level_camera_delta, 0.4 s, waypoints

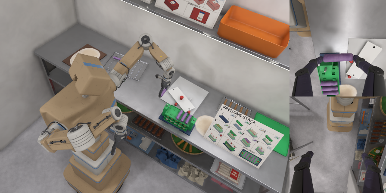R -37 1173 576, 0 100 0, 53 0 85, 126, tips 0 -74 146, 0 74 147. L 253 1238 1042, 0 100 0, 53 0 85, 77, tips 0 48 146, 0 -46 147. Base. Camera 1414, 7 78 62, 100 -9 0

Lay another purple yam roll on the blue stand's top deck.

R498499501500500500500 L499500501500500500485t500498500i500504500 B576470501
